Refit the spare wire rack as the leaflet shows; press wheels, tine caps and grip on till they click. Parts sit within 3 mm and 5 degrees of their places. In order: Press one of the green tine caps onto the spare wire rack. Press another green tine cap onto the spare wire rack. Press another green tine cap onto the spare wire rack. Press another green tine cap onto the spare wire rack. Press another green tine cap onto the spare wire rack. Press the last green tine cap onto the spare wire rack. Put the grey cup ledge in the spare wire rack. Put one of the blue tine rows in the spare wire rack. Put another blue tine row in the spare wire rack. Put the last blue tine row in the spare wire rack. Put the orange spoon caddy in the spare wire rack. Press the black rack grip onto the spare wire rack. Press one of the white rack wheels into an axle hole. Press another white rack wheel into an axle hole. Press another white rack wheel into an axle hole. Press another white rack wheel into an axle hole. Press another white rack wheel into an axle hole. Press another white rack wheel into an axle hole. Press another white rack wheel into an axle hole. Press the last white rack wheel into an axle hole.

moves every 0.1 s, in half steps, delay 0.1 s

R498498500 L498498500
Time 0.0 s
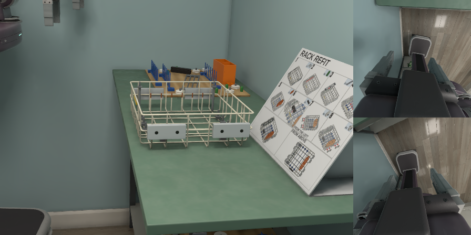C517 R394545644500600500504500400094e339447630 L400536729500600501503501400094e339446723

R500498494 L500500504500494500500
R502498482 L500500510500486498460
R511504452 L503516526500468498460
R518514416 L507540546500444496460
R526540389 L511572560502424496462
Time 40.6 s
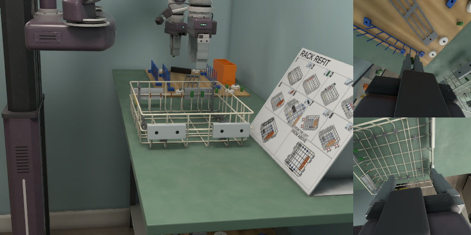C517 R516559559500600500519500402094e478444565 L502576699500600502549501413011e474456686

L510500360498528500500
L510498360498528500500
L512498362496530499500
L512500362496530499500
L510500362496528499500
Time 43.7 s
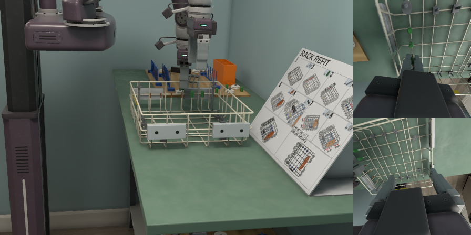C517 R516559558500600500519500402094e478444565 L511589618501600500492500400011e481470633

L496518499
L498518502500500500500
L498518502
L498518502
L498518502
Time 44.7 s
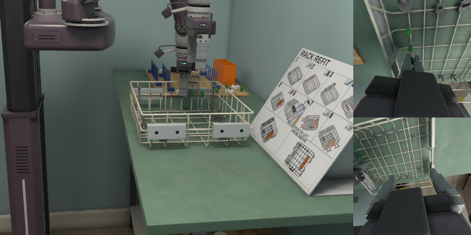C517 R516559558500600500519500402094e478444565 L511596618500600500492500400011e483476632

L498494502
hold
hold
hold
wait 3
L498494502500500500511
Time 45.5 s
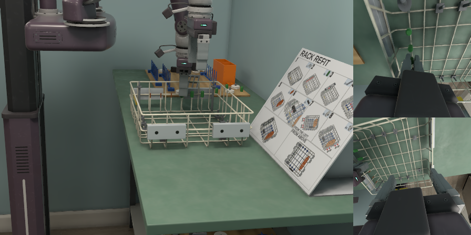C517 R516559558500600500519500402094e478444565 L511596618500600500492500400011e483476632

hold
hold
hold
hold
hold
L498482502
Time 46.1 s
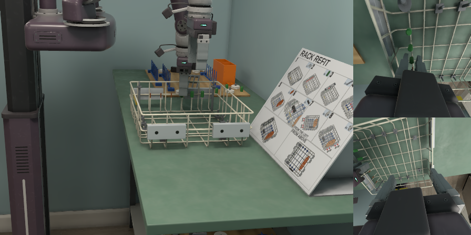C517 R516559558500600500519500402094e478444565 L511595618500600500492500400022e483475632

L497462504
L504434513500498498500
L515420529500494498500
L534438561501488496500
L553470593499484494500
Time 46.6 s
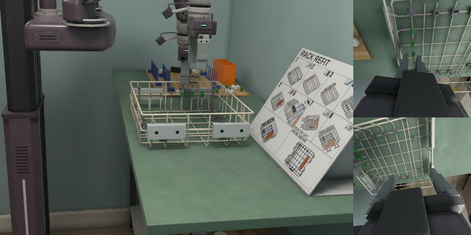C517 R516559558500600500519500402094e478444565 L512583620501600500494500400022e479466636

L564490611499480492500
L568496620501480492500
L570498622504478490500
L568500622504478490500
L568498622502478490500
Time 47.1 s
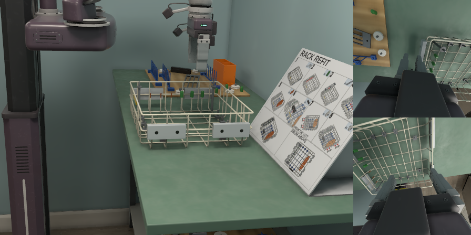C517 R517559558500600500519500402094e478444565 L529579648507600501511500401022e485465654

L570498624502478488500
L572498624504478489500
L572498624506478491500
L568500622506478491500
L565502617504480490500
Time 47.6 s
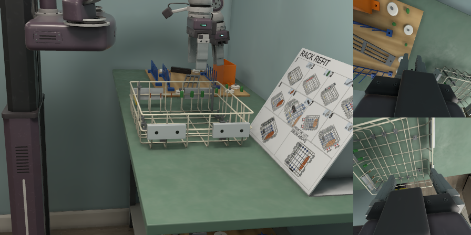C517 R516559558500600500519500402094e478444565 L547579680514599505531500405022e490472672

L552512594504484490500
L537524569503488492500
L520530538
L508530514
L500518502502498498500
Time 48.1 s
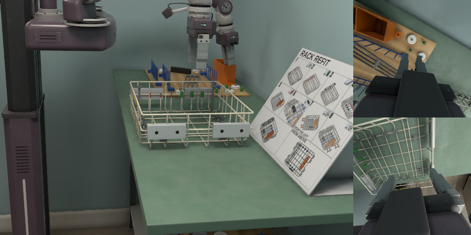C517 R516559559500600500519500402094e477444565 L559584701519598508542500409022e494485683

L498506500
hold
hold
hold
hold
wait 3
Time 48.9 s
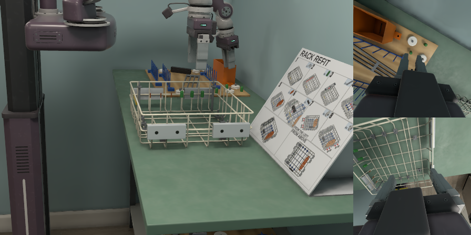C517 R516559559500600500519500402094e478444565 L559586702519598510543500410022e495487683

L498512502
L497530504
L495556503500502500500
L498576502
L498580500
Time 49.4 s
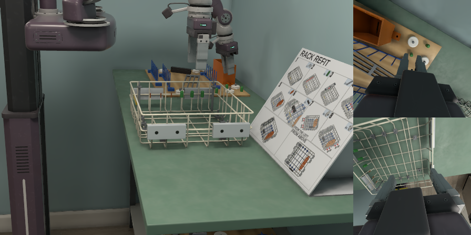C517 R516559559500600500519500402094e478444565 L559595702519598509543501409022e496493683

L498568500
L496540499
L496514499
hold
hold
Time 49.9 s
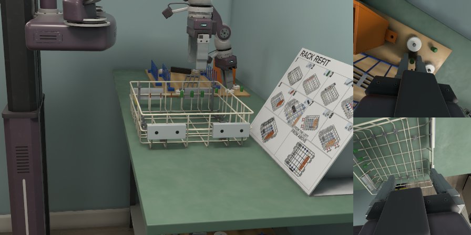C517 R516559559500600500519500402094e477444565 L559607702519598509542500409022e497505684

L498498500500500500478
hold
hold
hold
hold
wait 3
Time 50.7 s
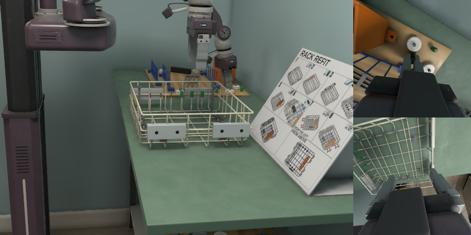C517 R516559559500600500519500402094e477444565 L559607702519598509542501409011e497505684

L498498498
hold
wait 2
L496486499
L494468497500502498500
L487432483500516498500
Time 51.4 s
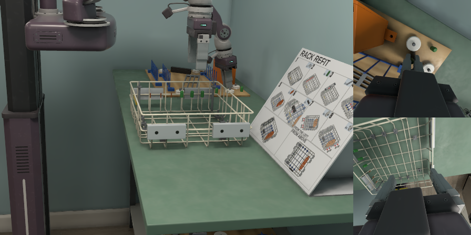C517 R516559559500600500519500402094e477444565 L559606702519598509542500409011e497504683

L476398463500534500500
L458380438500556502500
L445384417499574504500
L437416408499586504500
L437454406500588502500
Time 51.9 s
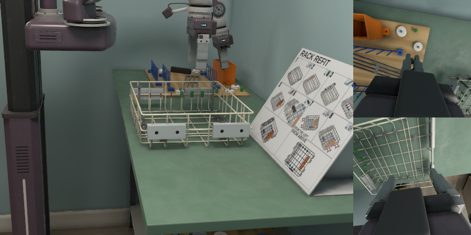C517 R516559559499600500519500402094e478444565 L552582690522597502506501400011e491476678

L437480406500588502500
L435494407498588502500
L435498407498588502500
L433498407500588502500
L431498407500590502500
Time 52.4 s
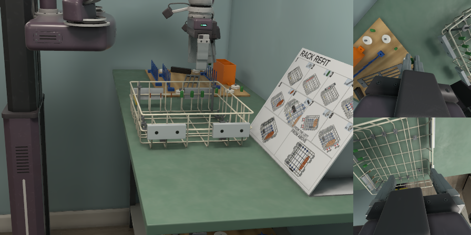C517 R516559559499600500519500402094e478444565 L536576665517598487433501426011e484464669

L433498407498588502500
L433500407498588502500
L433500409500588502500
L432498411500590502500
L430498413498588502500
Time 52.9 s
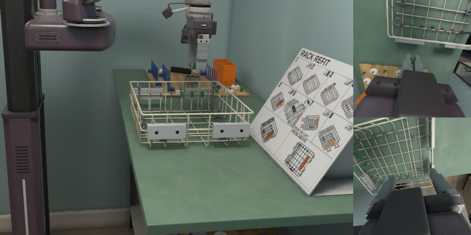C517 R516559558500600500519500402094e478444565 L519576641501598480400501497011e479462657

L432500413498588502500
L434506415498584502500
L445530430498572502500
L458554448498554500500
L475558469498532500500
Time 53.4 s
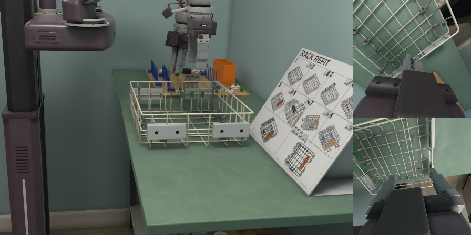C517 R516559558500600500519500402094e478444565 L503579619486598485425499566011e476464642

L490546488
L496524499498504500500
hold
hold
hold
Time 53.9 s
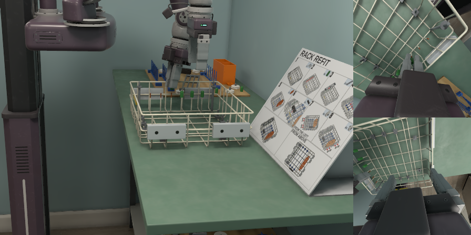C517 R517559558500600500519500402094e478444565 L500589615484598487436500577011e478471637

hold
hold
L498500502
hold
hold
L498500502
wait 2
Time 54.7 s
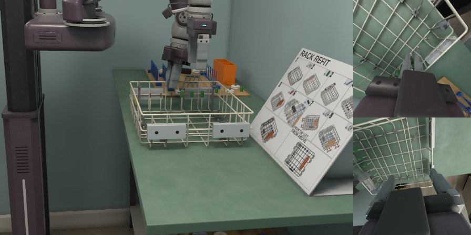C517 R516559558500600500519500402094e478444565 L500589615484598487436500576011e478472637

hold
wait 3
L497504504
L495512503500498498500
L496518501
L498518502
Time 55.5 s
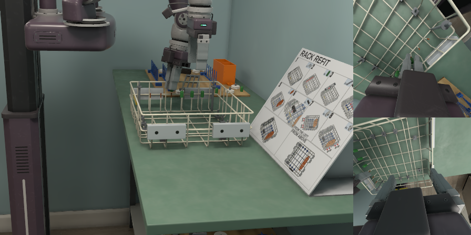C517 R516559558500600500519500402094e478444565 L499591615485598487435500576011e479473637

L498518502
L498518502
L498518502
L498516502
hold
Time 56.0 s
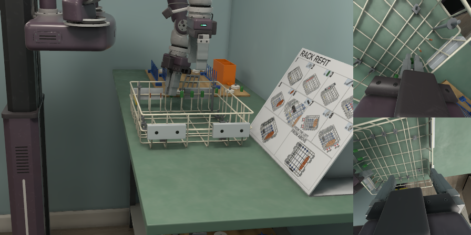C517 R516559558500600500519500402094e478444565 L500595615485598487435500576011e480477636

hold
L497502504
L497494504
hold
hold
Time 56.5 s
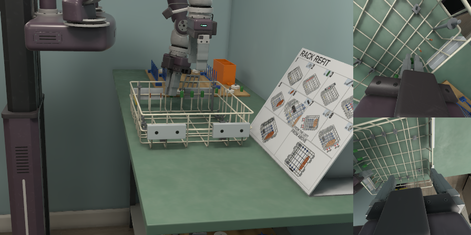C517 R517560558499600500519500402094e478444565 L500595615485598487435500576011e480477636

hold
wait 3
L497492504
hold
hold
L498494502500500500511
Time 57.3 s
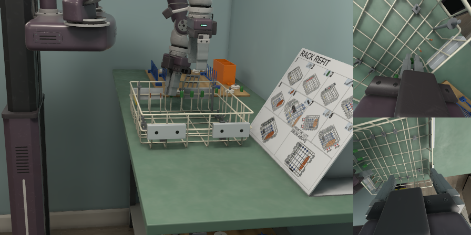C517 R516559558500600500519500402094e478444565 L500595615485598487435500576011e480477636

hold
hold
hold
L498498502
hold
hold
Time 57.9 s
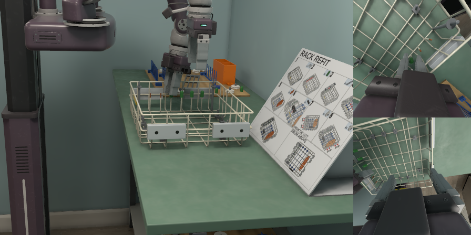C517 R516559558500600500519500402094e478444565 L499595615485598487435500576022e480476636

hold
L498482502
L501462504500496500500
L515434517500482500500
L533418534498466502500
L553436558497444504500
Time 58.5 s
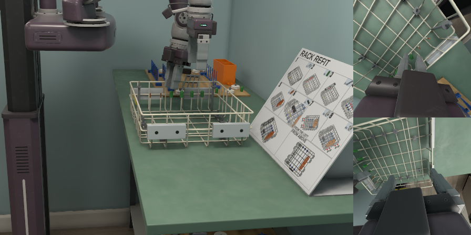C517 R516559558500600500519500402094e478444565 L501587616486598486431500572022e478470639

L572468576497426504500
L582488586495416503500
L586498588493414503500
L588498590494412501500
L586498590496412499500
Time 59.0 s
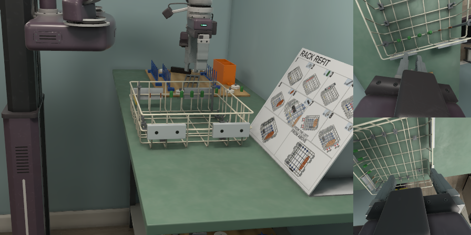C517 R517559558500600500519500402094e478444565 L520578635496597475401500516022e482466656

L585498592496412497500
L587500592496412497500
L589500595496412497500
L589500595497412495500
L587498596497412493500
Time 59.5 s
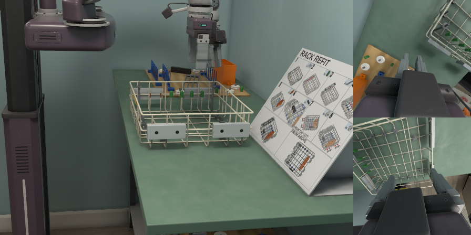C517 R516559558500600500519500402094e478444565 L542578659517596476420499441022e487471670

L587502596497410493500
L585520596499412492500
L583544596501414492500
L574570586501422492500
L561586572501436494500
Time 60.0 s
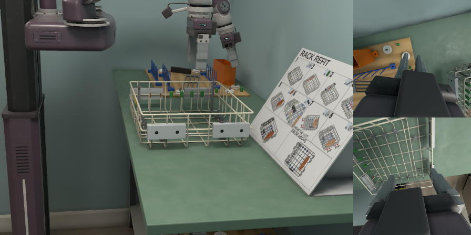C517 R516559558500600500519500402094e477444565 L565583684534594495486500401022e494483678

L535578545501460494500
L513558520503482494500
L503530507503494496500
hold
hold
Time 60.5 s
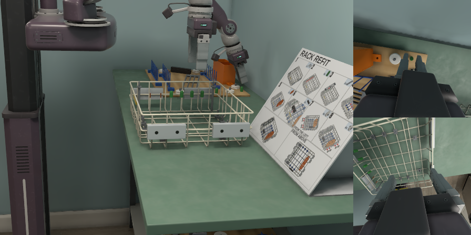C517 R516559559500600500519500402094e477444565 L574600695536593507518500402022e498504680

hold
hold
hold
hold
hold
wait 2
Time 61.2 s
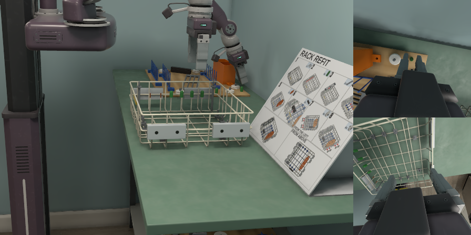C517 R516559559500600500519500402094e477444565 L574600695537593507518501402022e498504680

hold
L498496500
hold
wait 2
L498516500
L498532498
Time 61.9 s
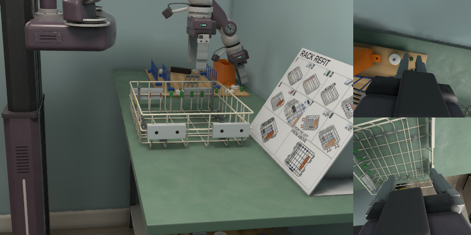C517 R516559558500600500519500402094e477444565 L574600695537593507518501402022e498504680

L498534498500500498500
L498524500
L496514499
hold
hold
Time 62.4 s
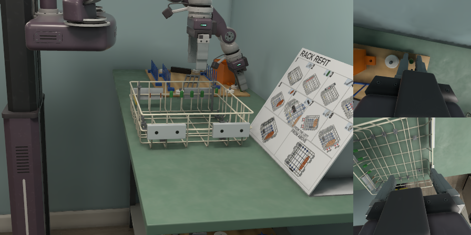C517 R516559559500600500519500402094e477444565 L574607694537592507518501402022e498511679

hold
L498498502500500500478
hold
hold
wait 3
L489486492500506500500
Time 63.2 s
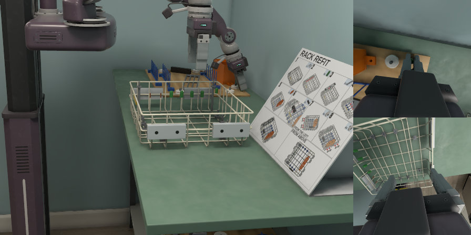C517 R516559559500600500519500402094e477444565 L574607695537592507518501402011e498511679

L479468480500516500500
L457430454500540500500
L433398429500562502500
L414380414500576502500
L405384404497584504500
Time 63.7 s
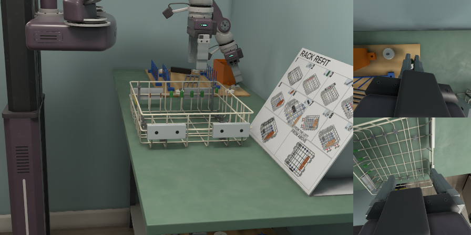C517 R517559559499600500519500402094e477444565 L566594686539592498491502400012e495491678

L402416400497588504500
L400452399497590504500
L401482404498590502500
L401494404498590502500
L399498403498590502500
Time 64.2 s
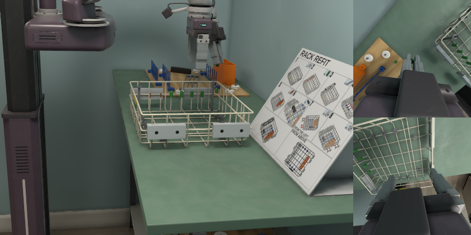C517 R516559558499600500519500402094e478444565 L541576660525593472424501435011e482469671

L395498404500588502500
L395498406500588502500
L396498409498590502500
Re500500500 L396498411498590502500e492492444
L396500413500588502500
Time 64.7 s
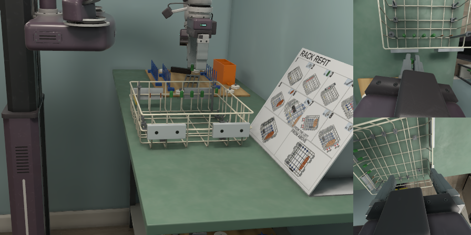C517 R516559558500600500519500402094e478444565 L515576635497593463400501509011e477466660

L401508418500584502500
L410522425498578502500
L434546446498558502500
L459564468498534500500
L480552488498516500500
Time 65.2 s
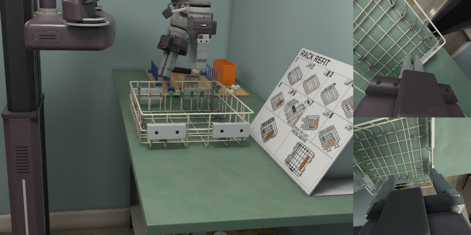C517 R516559558500600500519500402094e478444565 L493581615473593475430499571011e475469643

L492526499
hold
hold
L498498500
hold
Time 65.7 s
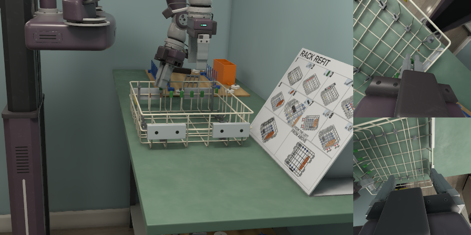C517 R516559558500600500519500402094e478444565 L490589613472593476435500576011e476474640

hold
hold
hold
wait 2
L497500504
hold
